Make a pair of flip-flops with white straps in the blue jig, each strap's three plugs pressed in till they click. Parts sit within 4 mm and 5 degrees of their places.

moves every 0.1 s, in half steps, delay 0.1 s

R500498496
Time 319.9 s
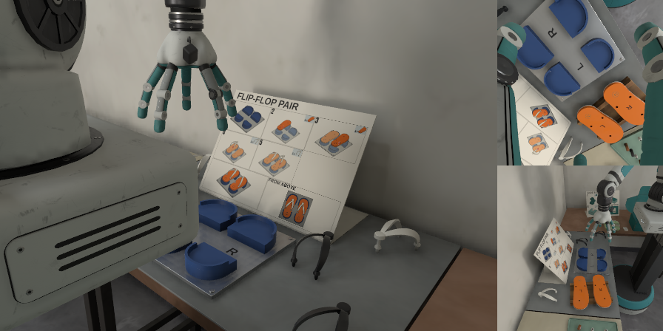C520 R475542429500600500426500568158t500410647i585472647m553573647r447573647l415472647e462414351

B500503500
B500511500
B499521500
B499531500
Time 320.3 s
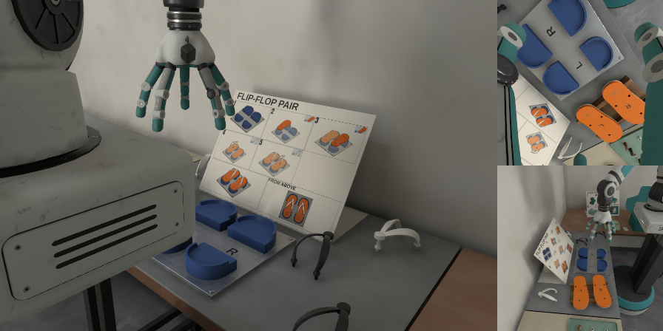C520 R473541430500600500426500568158t500410647i585472647m553573647r447573647l415472647e460414353

B499540500
B499547500
B498551500
B498554500
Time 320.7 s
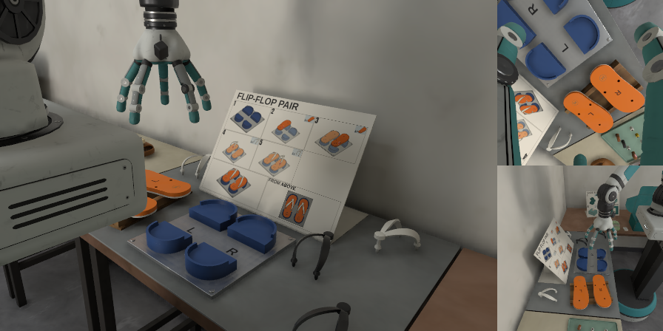C520 R459542443500600500426500568158t500410647i585472647m553573647r447573647l415472647e448414363

B498555500
B499553500
B499550500
R504498496 B499544500
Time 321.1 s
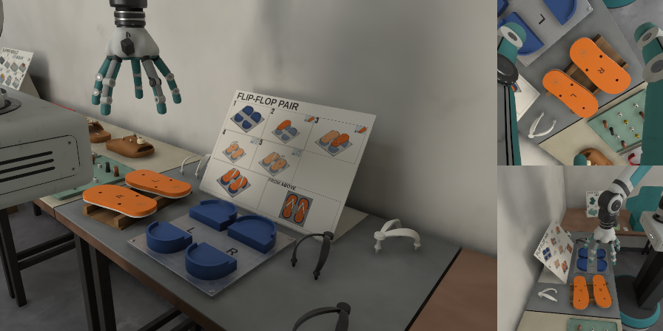C520 R441542458500600500426500568158t500410647i585472647m553573647r447573647l415472647e430414379

B499537500
B499528500
B499519500
hold
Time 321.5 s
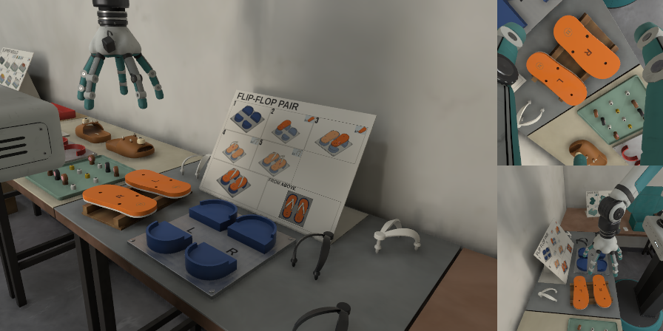C520 R430542468500600500426500568158t500410647i585472647m553573647r447573647l415472647e418414389

hold
hold
hold
hold
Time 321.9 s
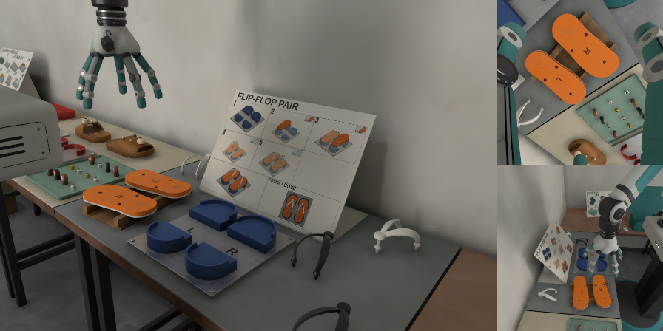C520 R430541468500600500427500568158t500410647i585472647m553573647r447573647l415472647e416414390

hold
hold
hold
hold
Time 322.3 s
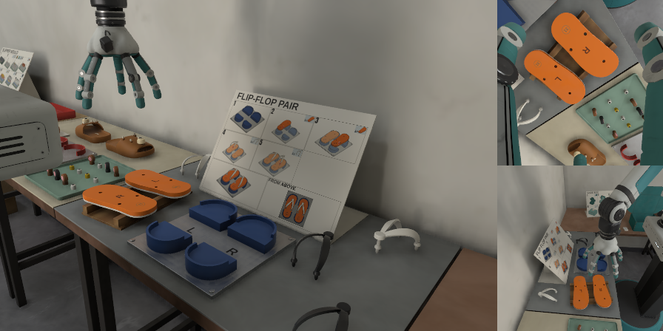C520 R429542468500600500426500568158t500410647i585472647m553573647r447573647l415472647e416414391

Ri504499498l496499498
Ri512496494l488496494
Ri513496493l487496493
Ri517495490l483495490
Ri513496491l487496491
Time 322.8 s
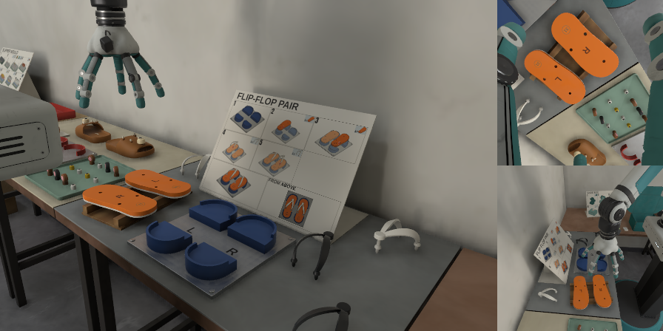C520 R429542468500600500426500568158t500410647i593470643m553573647r447573647l407470643e416414391

Ri512496491l488496491
Ri508497493l492497493
hold
R500500498
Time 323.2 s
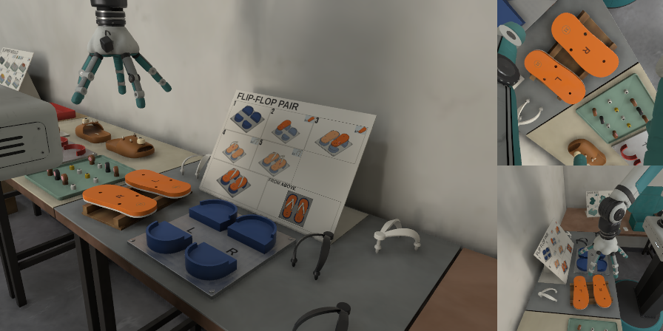C520 R429542468500600500426500568158t500410647i611464631m553573647r447573647l389464631e416414391

R502504500504504500500i503499497l497499497
R504512504510508500500t500501500i503499497m499499500r501499500l497499497
R508524508520516497500t500505500m497496500r503496500
R510536512530524497500t500508500m495494500r505494500
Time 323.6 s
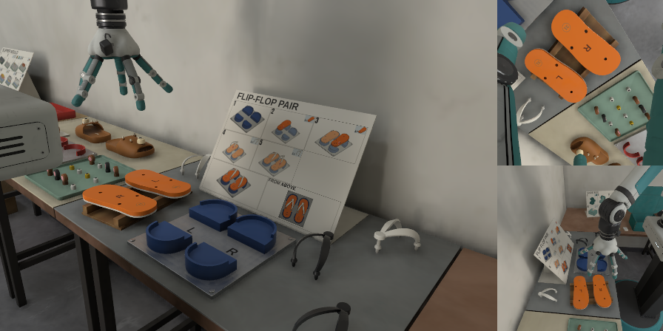C520 R430543469500600502428499569158t500410647i611464631m553573647r447573647l389464631e416414391

R513542516538530499500t500510500m495492500r505492500
R515542515542534498500t500510500m494492500r506492500
R513540514540534501500t500508500m494492500r506492500
R511538514538532505500t500506500m494492500r506492500
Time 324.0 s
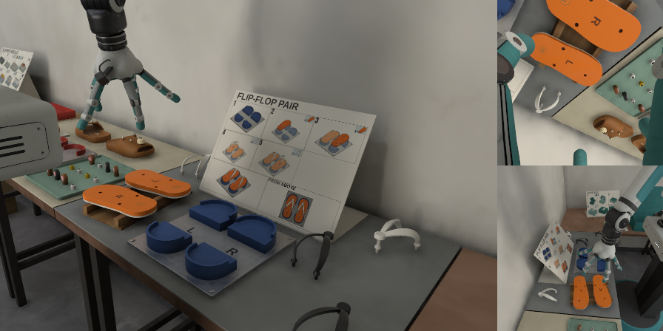C520 R432551473504597524442483580143t500420647i611464631m547564647r453564647l389464631e417414391

R513536514532532507500t500505500m494491500r506491500
R513534514526532511500t500506500m494492500r506492500
R513534514523532513500t500507500m498497500r502497500
R513540516517538517500t500507500m498497500r502497500
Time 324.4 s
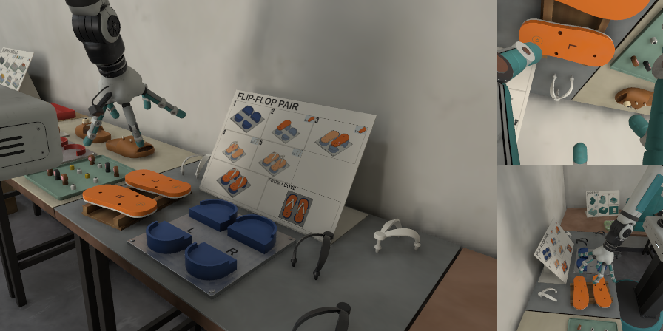C520 R435560478510587548467458584118t500430647i611464631m538553647r462553647l389464631e419417398

R515548519511546524500t500500501i502500498m498497500r502497500l498500498
R517550525501548528500t500511500i499500500m490487499r510487499l501500500
R517550525489546528500t500499500i502499498m500499500r500499500l498499498
R515538519485536523500t500501499m502503500r498503500
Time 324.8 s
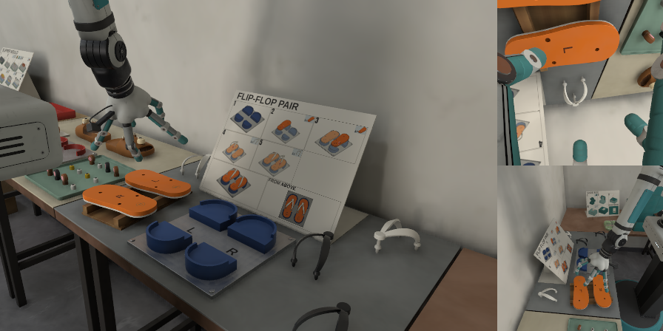C520 R438570483511586550503449586104t500437648i609465632m534547647r466547647l391465632e422424409

R508520508488522512500
R504506502492510506500i504499496l496499497
R500504502494506504500
R500506502494506504500
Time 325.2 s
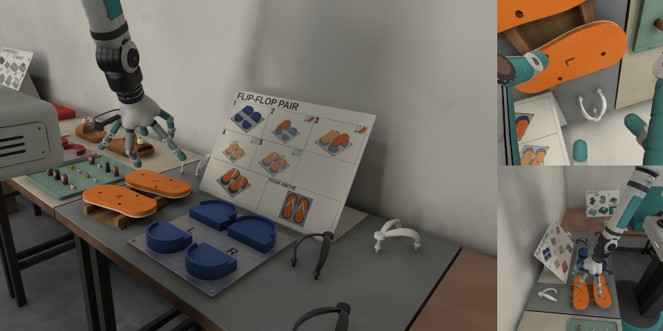C520 R440576486510591540525459588107t500438647i611464631m536550647r464550647l389464630e424429415

R504506502494506504500l499500499
R508504502494506502500i503499497
R506504502494508502500
R502506500492508502500
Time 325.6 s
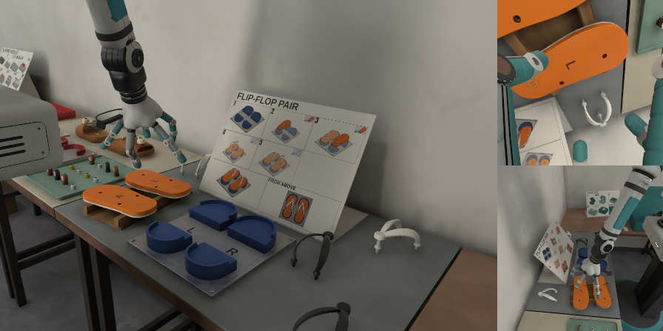C520 R441578487508593536530464588108t500438647i611464631m536550647r464550647l387463629e424430416

R502506502494506502500
R504506502494506504500
R504508502492508506500
R508520510480518509500
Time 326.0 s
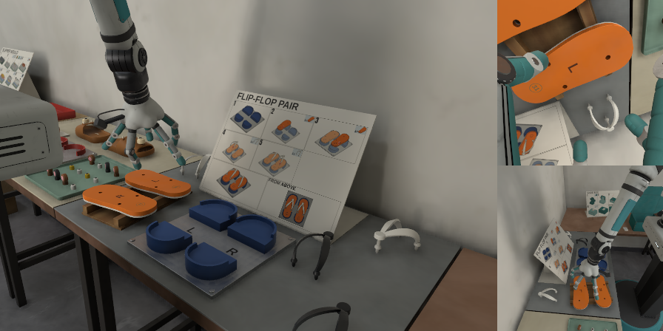C520 R441580488508595530536469588108t500438647i612464630m536550647r464550647l387463629e425432418

R511536518468528513500
R511546520466530513500
R509544514470526511500
R506532506480516507500
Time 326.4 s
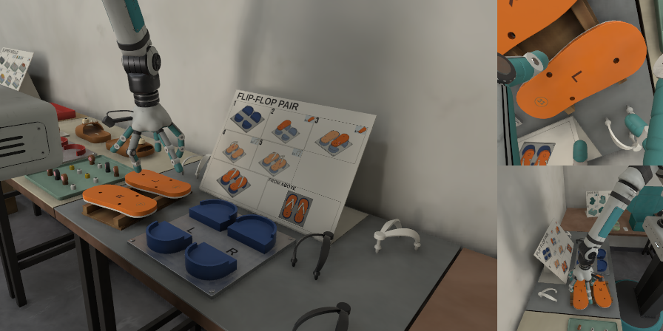C520 R443587491503599510553490584108t500438647i612464630m536550647r464550647l387463629e427442426

R504520502490508504500
R500510498498504502500
hold
R500498498
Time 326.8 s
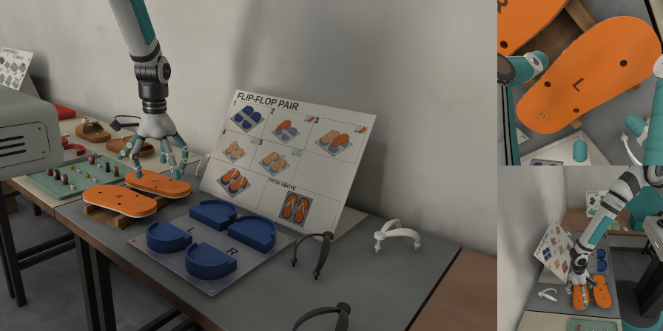C520 R444593492500600500560500580108t500438647i612464630m536550647r464550647l387463629e429449431

hold
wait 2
R500496496
hold
hold
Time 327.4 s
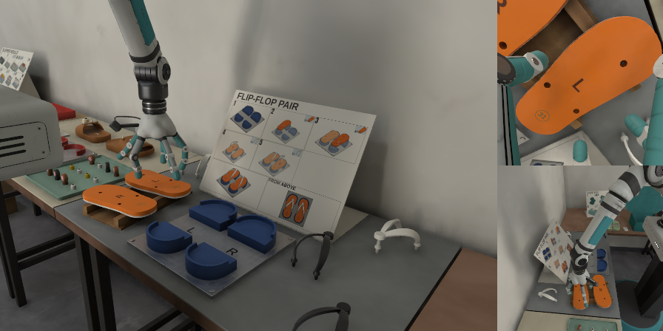C520 R444593492500600500560500580108t500438647i612464630m536550647r464550647l387463629e429449431

hold
R500504498
R498512498
R498524498
R498532498500500498500
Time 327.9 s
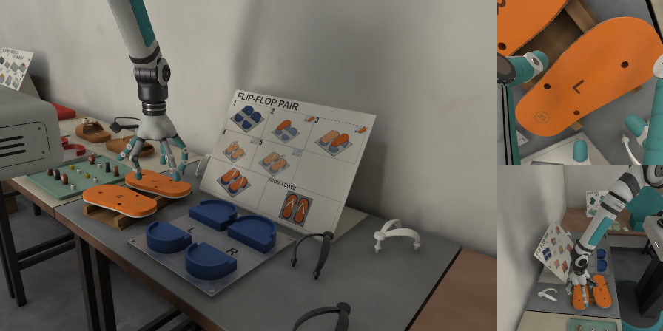C520 R444594491500600500560500580108t500438647i612464630m536550647r464550647l387463629e429450432

R500534496
R500528498500500500500t500501500i501500499m499499500r501499500
R500518498t500505500m497496500r503496500
R500508498t500508500m495493500r505493500
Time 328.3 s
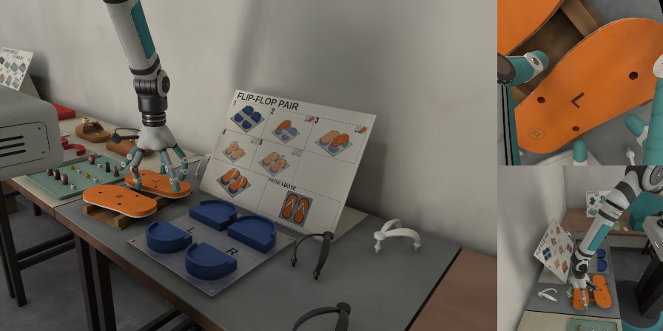C520 R443602492500600500560500580108t500438647i611464630m536550647r464550647l387463629e429455435

R500502496t500510500i502499498m494492500r506492500
Rt500511500m494491500r506491500
Rm493491500r507491500
Rt500505499i501500499m497496499r503496499l502500502
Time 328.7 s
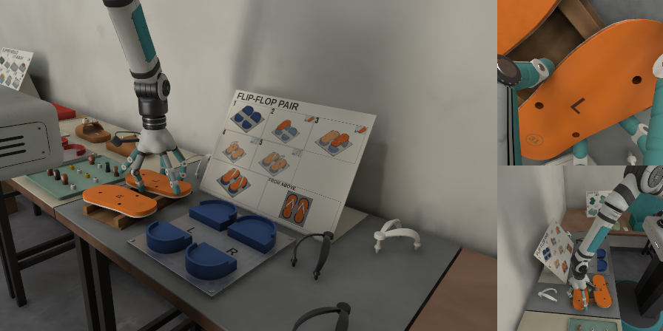C520 R443603492500600500560500580090t500447647i611464631m531543647r469543647l387463629e430456435

Rt500513497i497501502m495492498r505492498l505502505
Rt500519495i494502505m493487496r507489496l506502505
Ri493502505r506488497l506502505
R502486496t500519495i496501503m492485496r507486497l506502505
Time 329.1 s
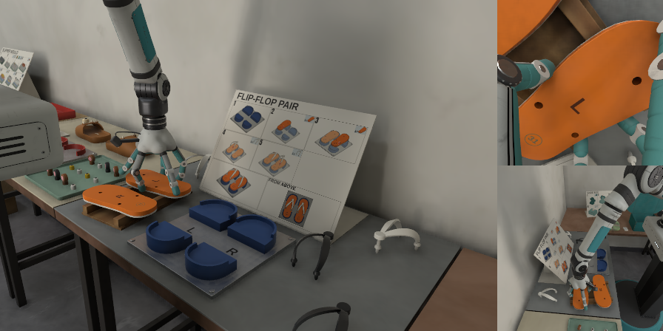C520 R443603492500600500560500580087t500448647i606465635m529543647r471542647l391465633e430456435

R504474492500504500500t500519496i498501502m492484497l506502505
R511464478500514500500i498501501m493484497l506502505
R521460463500524500500m494484497l506502504
R530464449500538500500i497501502l503501502
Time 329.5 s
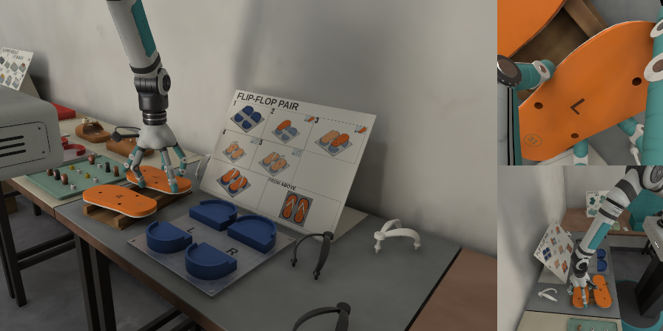C520 R445599490500600500564500577086t500448646i603467638m529543646r471541646l398467638e430452433

R538474439500550500500i493502504
R540484432500558500500l503501502
R538490435500562500500
R534492439500562500500m495483497r506486498
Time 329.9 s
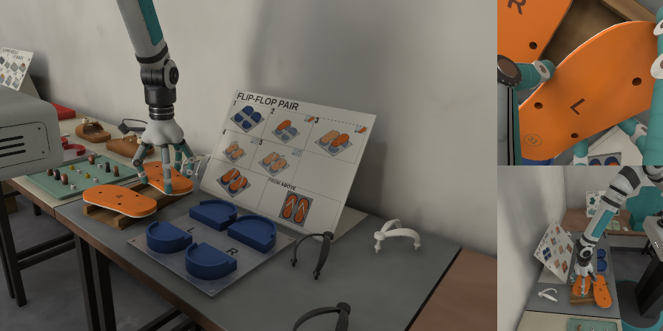C520 R452593477500600500587500550086t500448646i602467638m529543646r471541646l401468640e434444426

R534492441498562500500
R534494443498562500500
R534494443500562500500
R534494441500564500500
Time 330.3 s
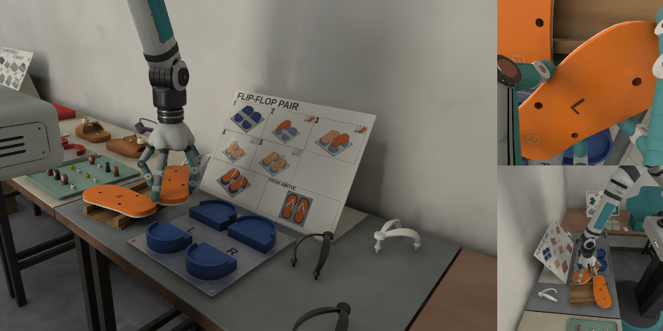C520 R460592465500600500600500505087t500448646i602467638m529543646r471541647l401468641e439440420

R534494441500564498500m496482497r506486497
R536494439500562498500
R538498435500560500500
R534508441500552500500
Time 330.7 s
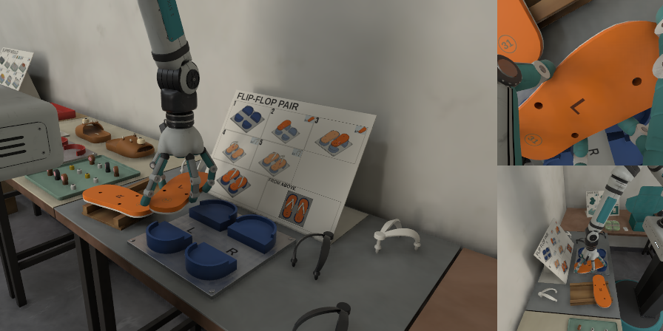C520 R467591452500600500591500458087t500448646i602467638m529542647r471541647l401468641e445436414

R528516449500542500500
R519518465498528500500
R509516482498516500500
R504508492500506498500m497481497r505485497
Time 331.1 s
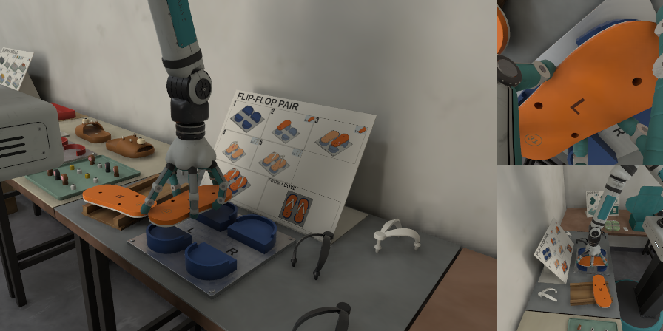C520 R474594442499600500572500431087t500448646i602467638m529542647r471541647l401468641e451437411

hold
hold
hold
R500502498
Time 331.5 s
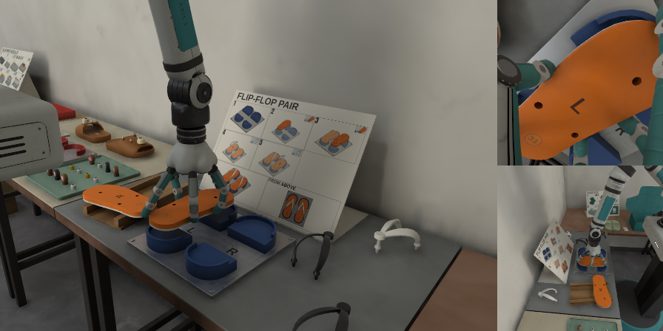C520 R474595441500600500570500429087t500448647i602466638m530542647r471541647l401468641e451438411

R500508498
R500514498
R500518498
R500520498
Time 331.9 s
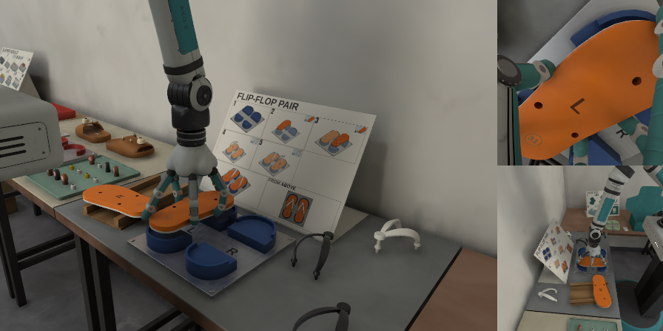C520 R474597441500600500570500429087t500448647i602466638m530542647r471541647l401468641e452439412

R502518498m498481496r504485497
R502512498
R500506498t500515497i496502503m495488498r504489498l501500501
R500502498t500505499i498501501m499495499r501496499
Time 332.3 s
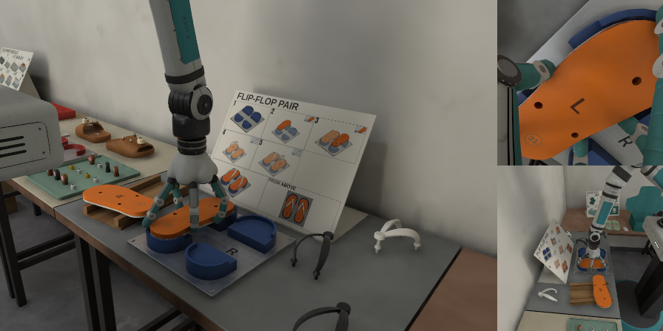C520 R474602441500600499570500429087t500448647i602466638m530542647r471541647l401468641e454443415

Rt500499500i499500500m501500500r500501500l501500500
Ri499500500m501500500l499500499
Ri499500501m501500500r499500500l500501500
Rt500499500i499501501m501501500r499500500l501500501
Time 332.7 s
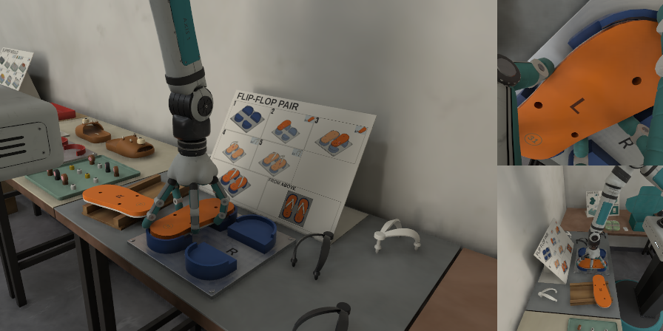C520 R474602441500600499570500429090t500446647i602466637m530543647r471543647l401468640e454443415

Rt500498500m502502500r498502500
Rt500494500i502500499m505505500r494507500l497499498
Ri507498495r495506500l490497492
Rt500497500i509498493m503503500r497503500l489496491
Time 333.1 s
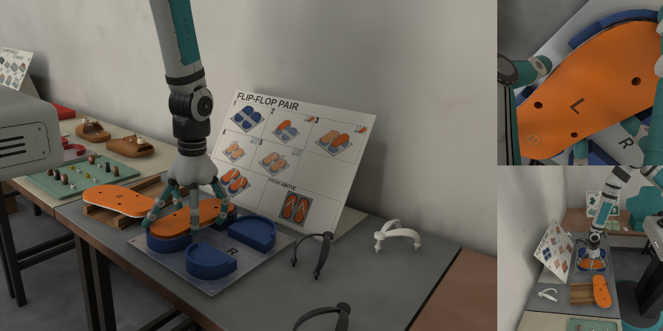C520 R474602441500600499570500429099t500441647i604466636m533546647r467547647l399467639e454443415

Rl495498496
Rt500501500i504499496l496499496
Ri502499498l496499496
hold
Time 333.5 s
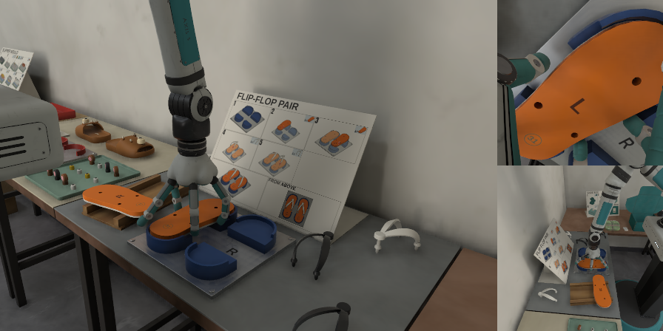C520 R474602441500600500570500429103t500440647i612464630m535548647r466548647l392465633e454443415

Rl498499498
R500496498t500498500m501501500r498502500l498499498
R498486498m502502500
R494476500502498500500t500498500l496499496
R484464505506488496500m501501500
R472460511512480492500
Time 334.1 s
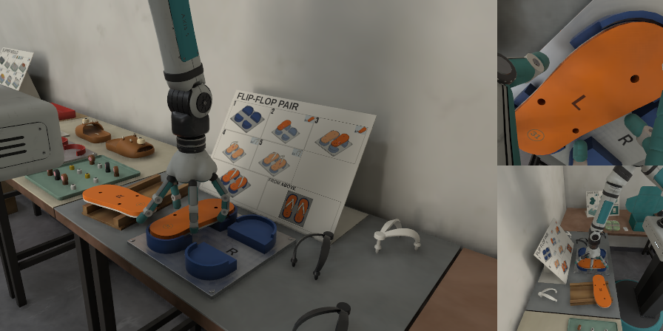C520 R474599442500600500571500429107t500439647i613463629m536550647r464550647l392465633e453441414

R459466518518468487500l498499498
R451476520519460483500
R451484522521454481500
R451490522521450479500
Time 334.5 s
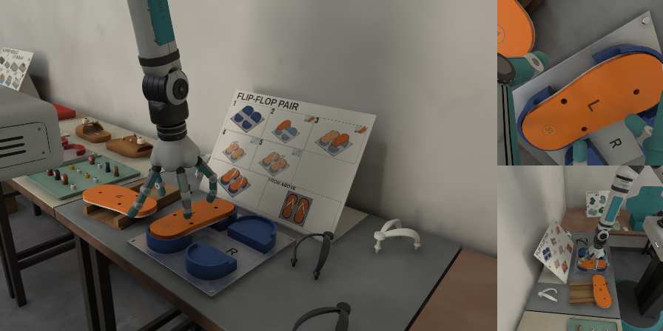C520 R466593446508599512585500447107t500438647i612463629m536550647r464550647l392465634e444434412

R449494522517448479500l496499496
R451494522513446481500
R451492522507442484500l497499498
R451492524499440484500
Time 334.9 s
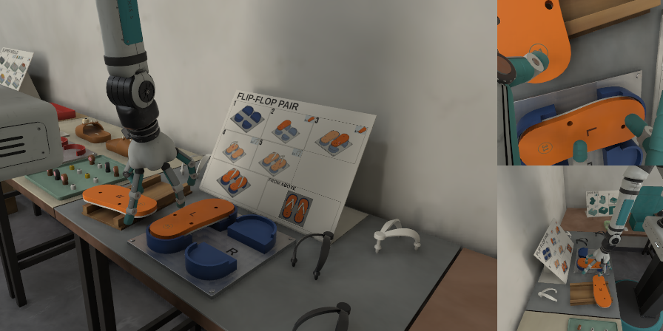C520 R455591452514594529598490483107t500438647i612463629m536550647r464550647l392465634e437432414

R451492524493440486500l496499496
R453494524488444490500
R461494519486454495500
R469494517484464497500
